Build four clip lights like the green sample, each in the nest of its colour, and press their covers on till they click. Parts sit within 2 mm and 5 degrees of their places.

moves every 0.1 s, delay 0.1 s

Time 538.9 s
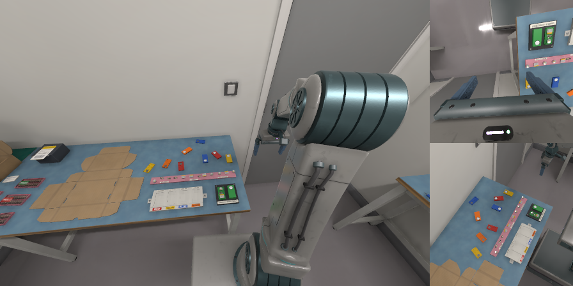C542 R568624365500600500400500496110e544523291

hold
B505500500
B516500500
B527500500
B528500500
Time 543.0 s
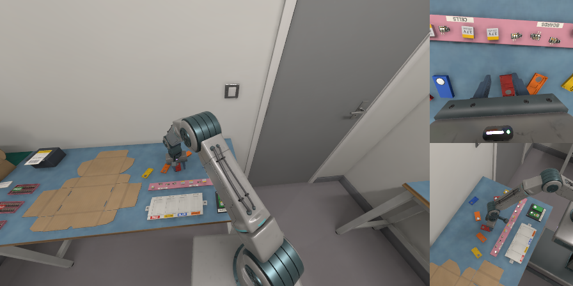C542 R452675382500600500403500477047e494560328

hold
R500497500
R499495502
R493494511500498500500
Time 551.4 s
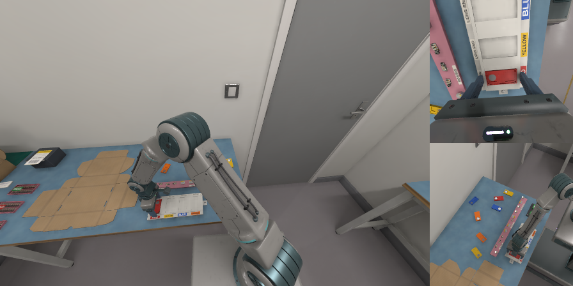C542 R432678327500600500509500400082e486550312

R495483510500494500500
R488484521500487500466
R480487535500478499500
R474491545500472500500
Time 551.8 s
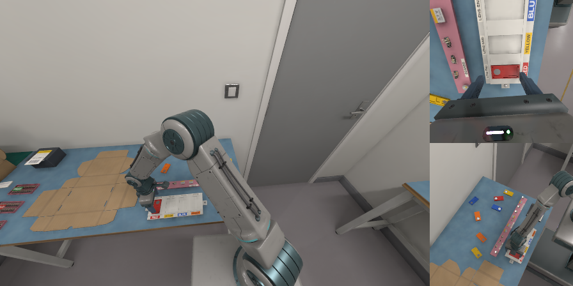C542 R429672331500600500518500402067e489550313

R469494552500468500500
R468497555500466500500
R467499555501464500500
R468502555501464501500
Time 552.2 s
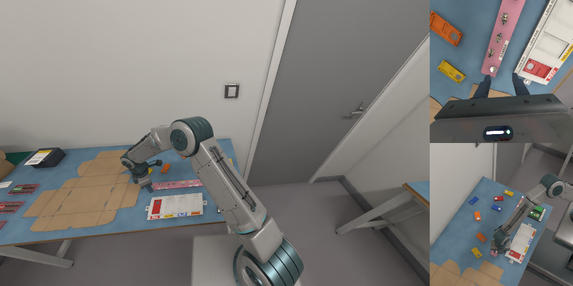C542 R416669354501600499562499422048e486567328

R469504553501466501500
R472507548500470501500
R478511536500477501500
R485515524501484501500
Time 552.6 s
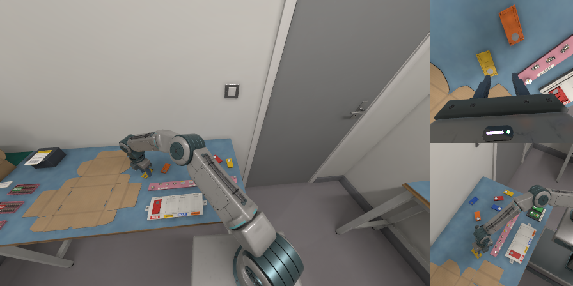C543 R406670372500600499588499453048e480585333

R492514512501492500500
R496511504501497500500
R499506501
R500502500
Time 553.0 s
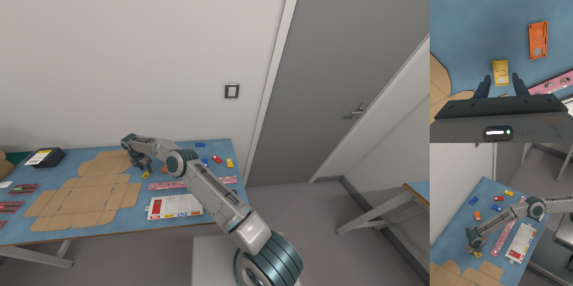C543 R402676379500600500594499467048e474599332

hold
hold
R500504500
R500509500
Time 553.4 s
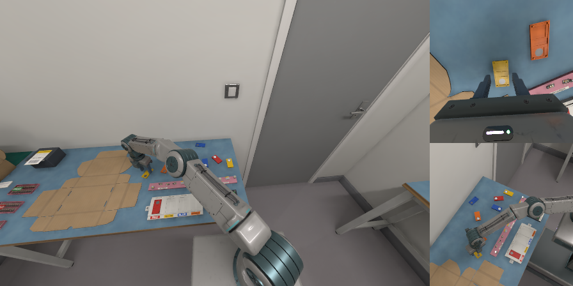C542 R402677379500600500594500467048e474599332

R500511500
R500509500
hold
hold
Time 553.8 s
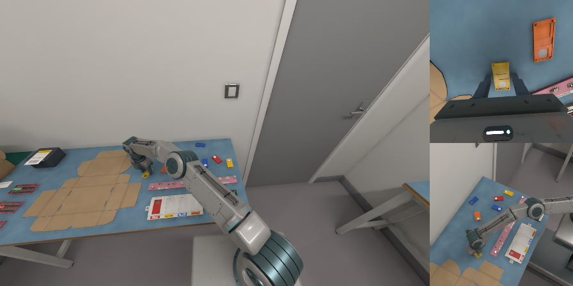C542 R402681379500600500594500467048e474601332

hold
R501500500500500500486
hold
hold
hold
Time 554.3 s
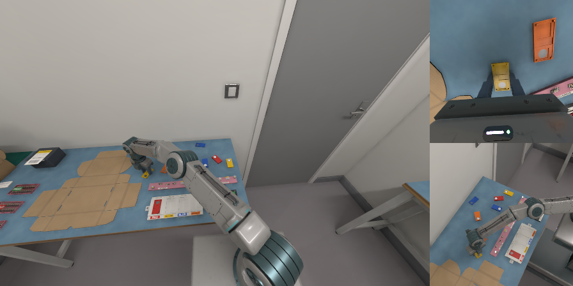C542 R402681379500600500594500467036e474601332

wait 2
R500493500
R501487499500501500500
R506482493500510500500
R513482485500522500500
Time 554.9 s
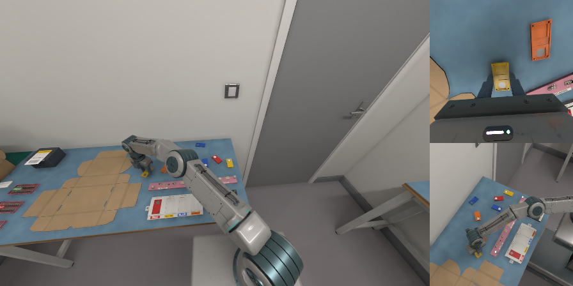C542 R403677379500600500594500465036e475599332

R522483477500536500500
R528486470500546500500
R533490465499554500500
R534492462499557500500
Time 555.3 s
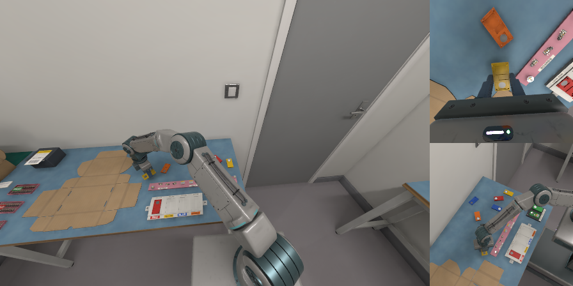C543 R411671369500600501563501422036e482579332

R535494461499559500500
R535495461499559500500
R535497461499559500500
R535499462499559499500
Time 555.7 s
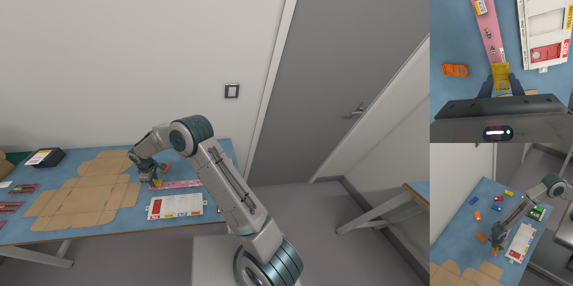C542 R427669351499600501475501403036e489555319

R535501462499559499500
R535503463499558500500
R533504464499555500500
R529506468499550500500
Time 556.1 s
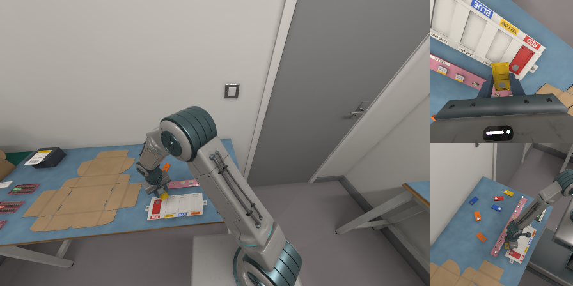C542 R439669338499600501417500444036e490546308

R522509475499539499500
R516512484500526499500
R508512492500513500500
R503511497
